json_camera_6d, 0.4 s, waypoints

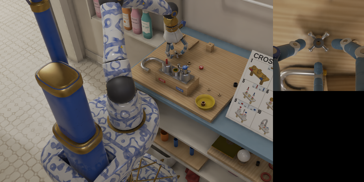R 194 -199 1591, 18 63 75, 35 67 -65, 55, tips 0 -35 146, 31 18 146, -31 17 147. Base. Camera 1799, -10 -71 -70
{"arm": {"position": [0.194, -0.199, 1.591], "rotation": [0.919, -0.381, 0.100, 0.349, 0.672, -0.653], "gripper": 0.055, "thumb": [0.000, -0.035, 0.146], "index": [0.031, 0.018, 0.146], "middle": [-0.031, 0.017, 0.147]}, "base": [0.000, 0.000, 0.000]}

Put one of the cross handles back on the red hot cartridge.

{"arm": {"position": [0.195, -0.195, 1.596], "rotation": [0.918, -0.384, 0.095, 0.351, 0.681, -0.643], "gripper": 0.046, "thumb": [0.000, -0.030, 0.146], "index": [0.027, 0.016, 0.147], "middle": [-0.026, 0.015, 0.147]}, "base": [0.000, 0.000, 0.000]}
